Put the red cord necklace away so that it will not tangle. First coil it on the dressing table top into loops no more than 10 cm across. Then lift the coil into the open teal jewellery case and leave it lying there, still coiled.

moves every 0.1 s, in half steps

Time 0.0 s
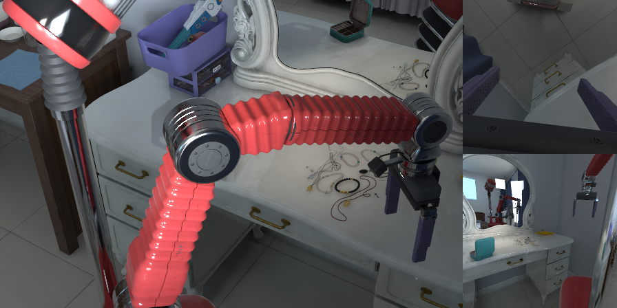C538 R579746491500600500479500598128

R500498500500500500460
R496506518500498500460
R493518545500496500460
R491532577500490500500
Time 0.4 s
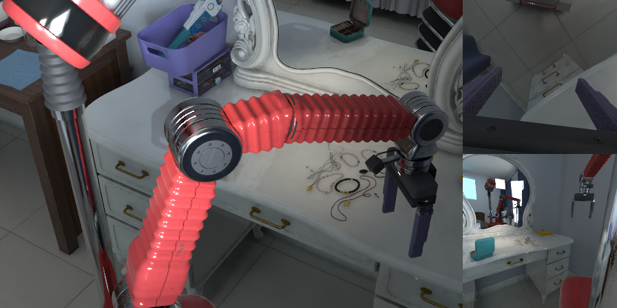C538 R578749497500600500477500597117

R490542596500480500460
R487550609500472500460
R487552615502466499460
R486552620502464499460
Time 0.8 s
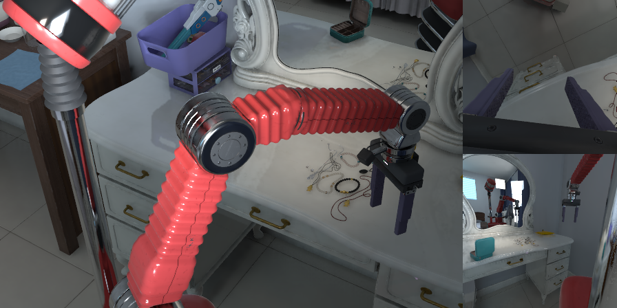C538 R576758516500600499461500592085

R486552620502464499460
R484554620502466499460
R486554620502466499460
R486554620502466499463
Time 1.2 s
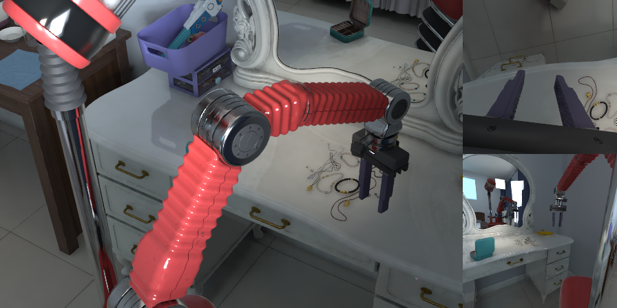C538 R573770543500600499438500578045

R486554620502466499500
R486552620502464499500
R486552620502464499500
R486550613502466499500
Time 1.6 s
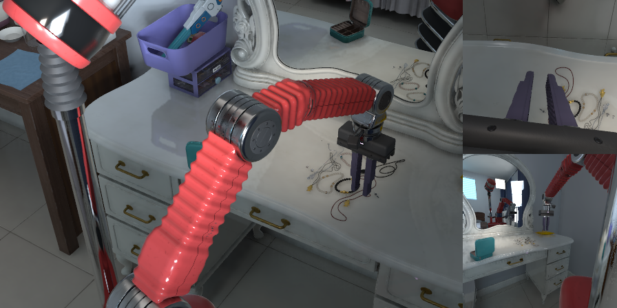C538 R571780563500600499423500563021

R487548607502470499500
R490540594502474499500
R490536581502480499500
R493528566502488499500
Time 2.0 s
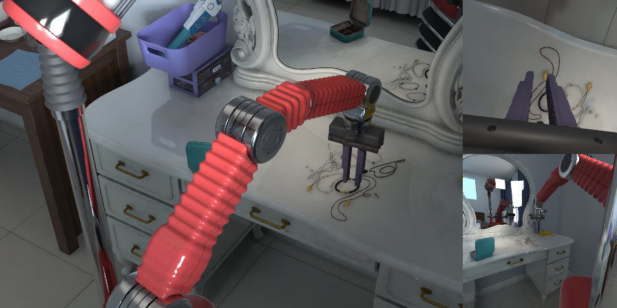C538 R568790584500600499412500547021

R494524555502494499500
R497514536
hold
hold
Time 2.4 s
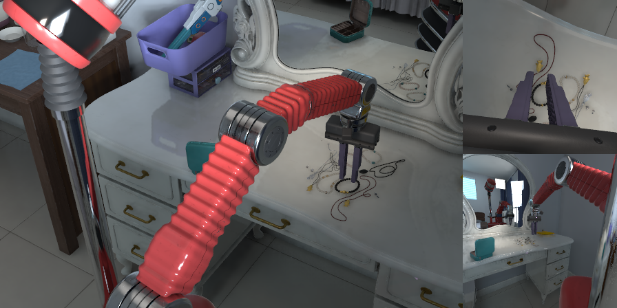C538 R567793591500600500411500546021

hold
hold
hold
R500496500
R499494498
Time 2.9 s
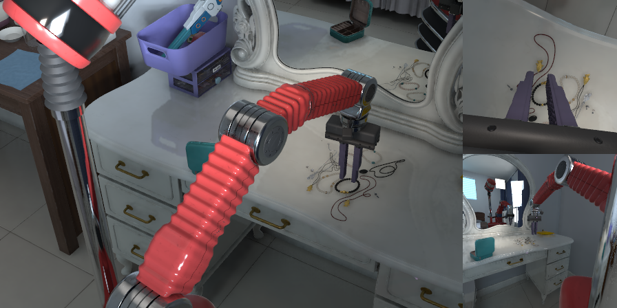C538 R568792591500600500411500546021

hold
hold
hold
R501522502
R501548502500498500500
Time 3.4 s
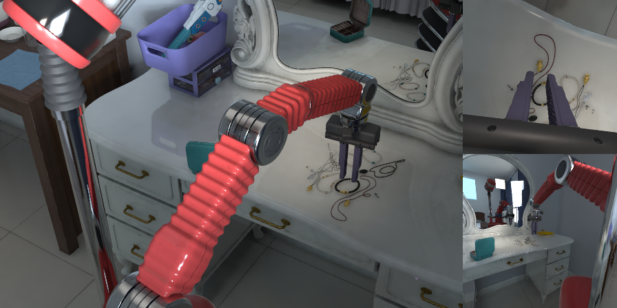C538 R567792590500600500411500546021

R501566502
R501560502
R501556502
R500548500
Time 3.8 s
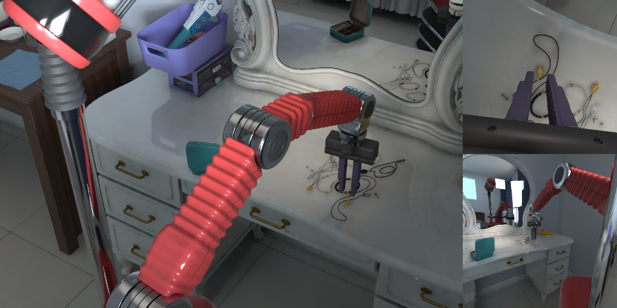C538 R568806591500600500411500545021

R500536500
R500526500500498500500
R500512500
R500504500
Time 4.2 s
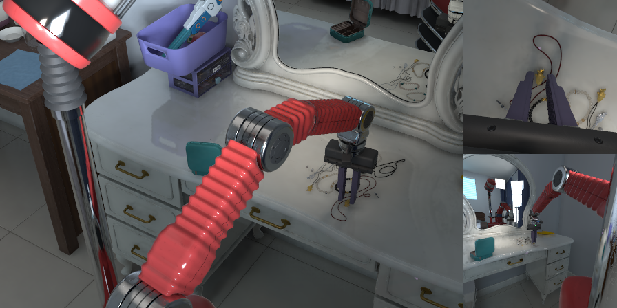C538 R568812591500600500410500544021

hold
hold
R500500500
R500504500
R500508500
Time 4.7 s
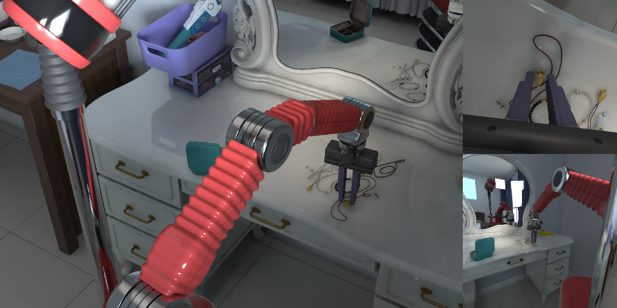C538 R568813591500600500410500544021

R498508499
R498508499
R500508500
R500510500
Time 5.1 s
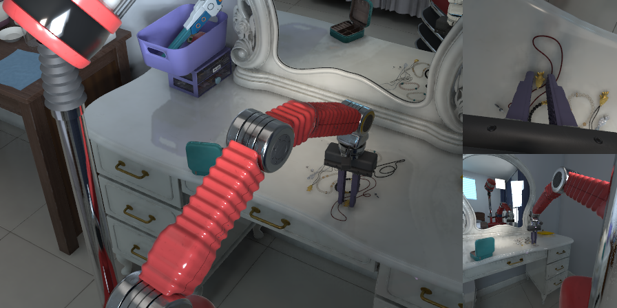C538 R568815591500600500410500544021

R500510500
R500498500
hold
hold
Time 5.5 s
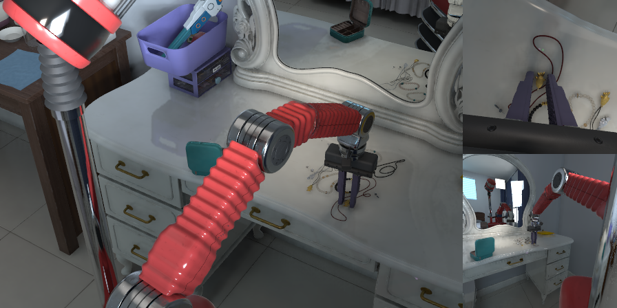C538 R568816591500600500410500544021

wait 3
R498498501500500500496
hold
hold
R500498500499500498500
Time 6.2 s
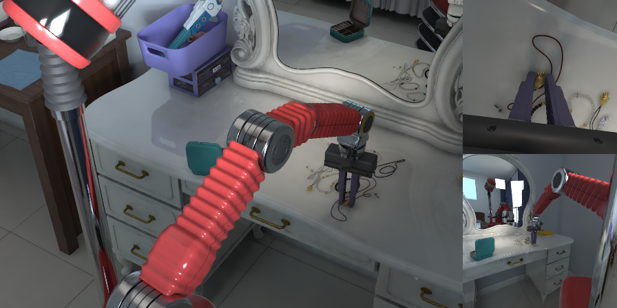C538 R568816591500600500410500544017

R500498500499500498496
hold
R499498498500500500496
hold
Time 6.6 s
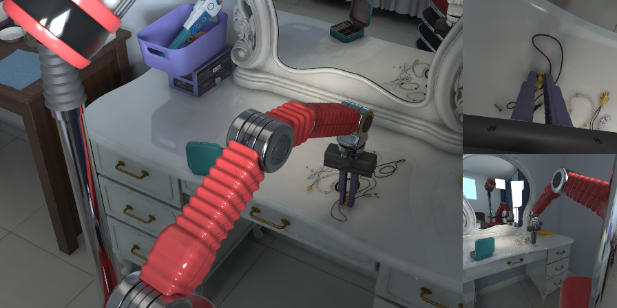C538 R568815591500600500410500544013

hold
hold
R500468500
R500434500
R500400500
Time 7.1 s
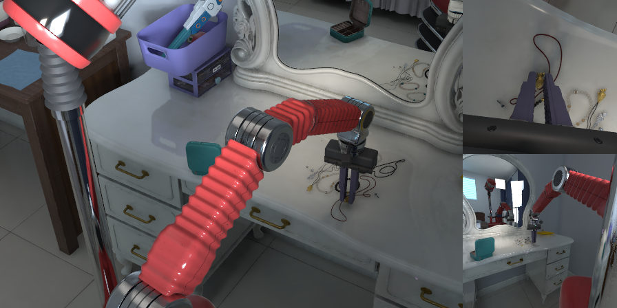C538 R568810591501600500410500544013

R499390498
R500376500
R498372501
R498370501500488500500
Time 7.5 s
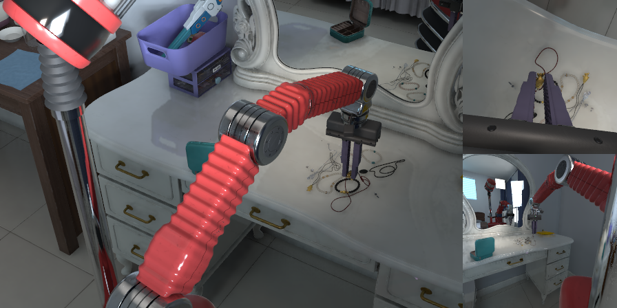C538 R568790591501600500410500544013

R498376499500472500500
R499392498500442500500
R499412498498416501500
R501424498498400501500
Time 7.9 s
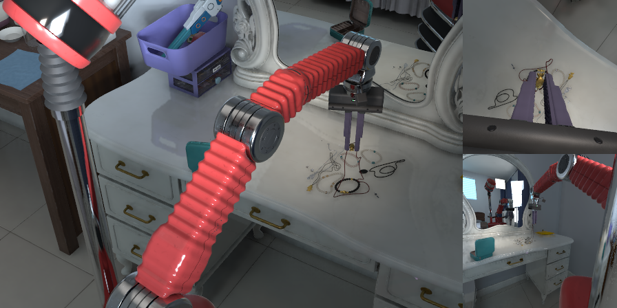C538 R568765591501600501400501510013

R503426497498398501500
R513430495500398500500
R522436488500400500500
R533444483499402498500
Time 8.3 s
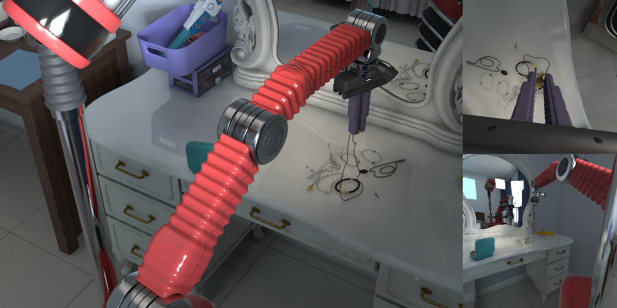C538 R570753590500600501413501450013

R544456478501404496500
R551468474503406495500
R556480471504406493500
R558488470504406491500
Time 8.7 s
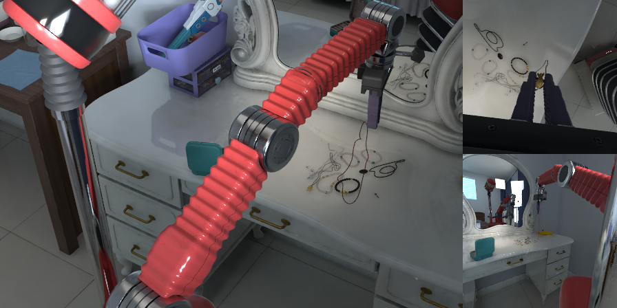C538 R579745586502600503462503407013

R560494470501406487500
R560498470500408485500
R557498473500418485500
R551496474501444487500
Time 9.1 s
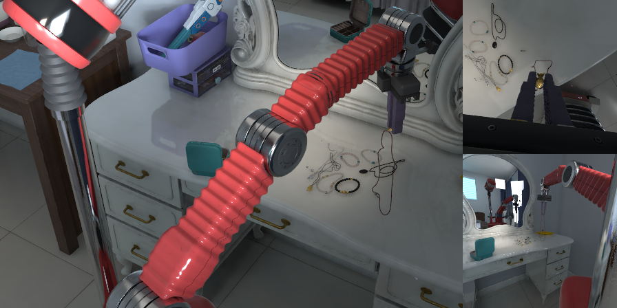C538 R591744579507600507526505403013

R539496482502470491500
R520496489
hold
hold
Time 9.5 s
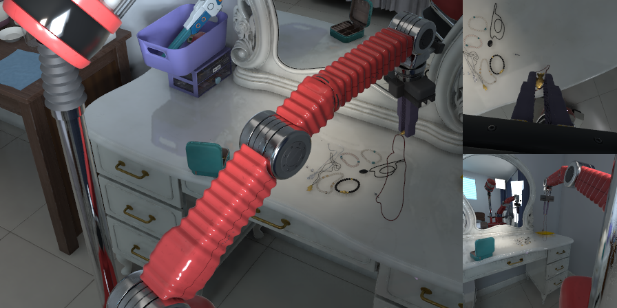C538 R597744576510599510544504410013

hold
hold
hold
hold
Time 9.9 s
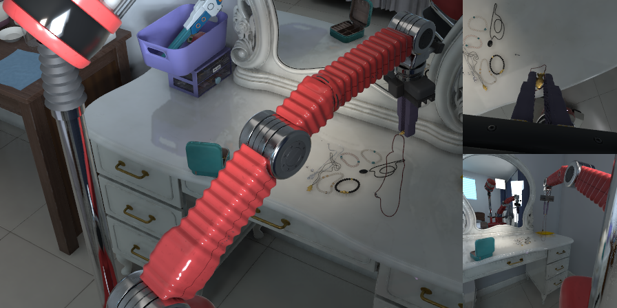C538 R597744576510599510544504410013

R500498500
hold
hold
hold
